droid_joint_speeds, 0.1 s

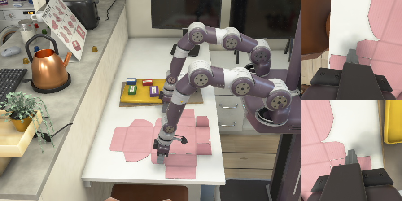R joints 0 64 3 94 0 8 0, 525 -181 40, 21 -1 -98, 0 -100 1, 0. L joints 3 66 -3 97 5 8 -9, 524 221 40, 21 -1 -98, 0 -100 1, 0. Torso joints 711. Base. Camera 410 1380 1164, 10 -82 -56, -100 -8 -5

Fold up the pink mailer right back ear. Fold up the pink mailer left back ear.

[-0.02, 0.17, 0.07, -0.05, 0.36, -0.24, -0.32, 1.00, 0.02, 0.21, 0.04, -0.17, 0.12, -0.08, -0.15, 1.00, 0.000, 0.000, 0.000, 0.00]
